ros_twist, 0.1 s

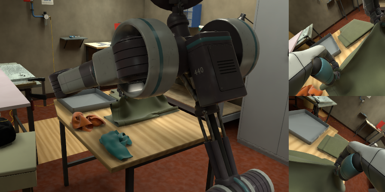R 814 -394 894, -6 0 -100, 100 0 -6, 0, tips 21 54 151, 28 71 155, 6 67 153. L 764 -166 850, -6 0 -100, -100 1 6, 0, tips 22 -53 150, 30 -70 154, 6 -67 152. Base. Camera -604 647 1372, 78 -54 -31, -56 -83 3

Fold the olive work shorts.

right_twist: {linear: {x: -0.107, y: -0.003, z: 0.100}, angular: {x: 0.00, y: 0.00, z: 0.00}}
right_gripper: {position: 0.000}
right_thumb: {thumb_x: 0.000, thumb_y: 0.000, thumb_z: 0.000}
right_index: {index_x: 0.000, index_y: 0.000, index_z: 0.000}
right_middle: {middle_x: 0.000, middle_y: 0.000, middle_z: 0.000}
left_twist: {linear: {x: -0.080, y: -0.008, z: 0.064}, angular: {x: -0.06, y: 0.03, z: 0.00}}
left_gripper: {position: 0.000}
left_thumb: {thumb_x: 0.000, thumb_y: 0.000, thumb_z: 0.000}
left_index: {index_x: 0.000, index_y: 0.000, index_z: 0.000}
left_middle: {middle_x: 0.000, middle_y: 0.000, middle_z: 0.000}
cmd_vel: {linear: {x: 0.000, y: 0.000}, angular: {z: 0.00}}
